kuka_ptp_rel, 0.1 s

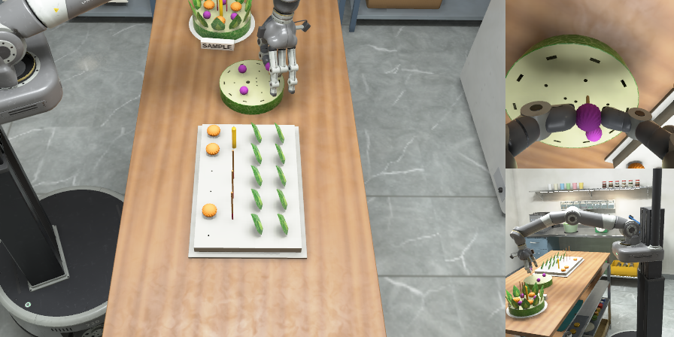R joints -1 69 -17 45 -15 94 51, 754 -88 97, -19 -4 -98, 0 -100 4, 21, tips 0 -24 158, 30 95 176, 0 20 160, -30 95 176. Torso joints 868. Base. Camera 183 -1234 1293, 25 55 -80, 92 -40 1

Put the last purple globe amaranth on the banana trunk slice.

PTP_REL {A1 -0.04, A2 0.29, A3 0.04, A4 -0.15, A5 0.06, A6 -0.20, A7 0.09}
GRIP(5.9)
